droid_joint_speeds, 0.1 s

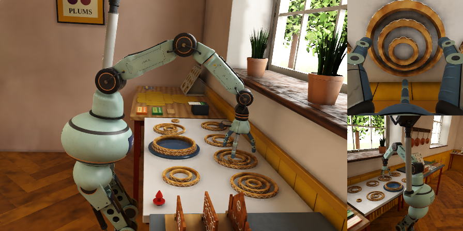R joints 13 49 77 2 47 -74, 570 -135 852, -1 0 -100, 50 87 0, 142, tips 0 -80 147, 69 39 147, -69 40 146. Torso joints 289. Base. Camera 134 -1335 1359, 10 96 -28, 99 -9 5

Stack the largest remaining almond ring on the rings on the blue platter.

[0.00, 0.01, -0.01, 0.00, 0.01, 0.00, 0.00, 0.000, 0.000, 0.000, 0.000, 0.000, 0.000, 0.000, 0.000, 0.000, 0.000, 0.000, 0.000, 0.00]
